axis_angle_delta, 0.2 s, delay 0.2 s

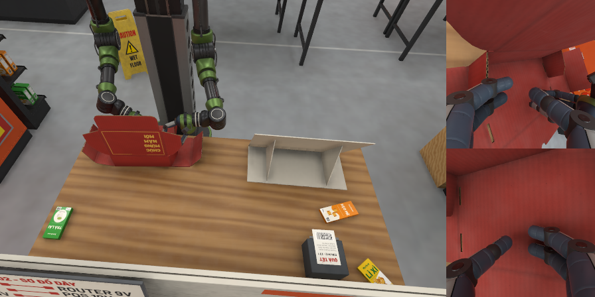R 448 -3 25, 32 35 -88, 13 -94 -33, 19, tips 0 -19 146, 12 18 147, -12 16 144. L 490 118 98, 40 -70 -58, -32 -71 63, 23, tips 0 19 145, 12 -18 147, -12 -24 149. Base. Camera 1161 383 955, -61 -2 -80, -7 100 2

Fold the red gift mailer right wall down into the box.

right position: 0.1 -0.3 -1.0; rotation: -0.97 0.01 0.26 0.4; gripper: 4.2; thumb: 0.0 0.0 0.0; index: 0.0 0.0 -0.1; middle: 0.0 4.5 0.4
left position: 0.1 -0.9 -0.4; rotation: -0.72 0.57 -0.40 1.2; gripper: 2.7; thumb: 0.0 0.0 0.1; index: 0.0 0.0 0.0; middle: 0.0 -0.8 0.1
base: 0.0 0.0 0.0
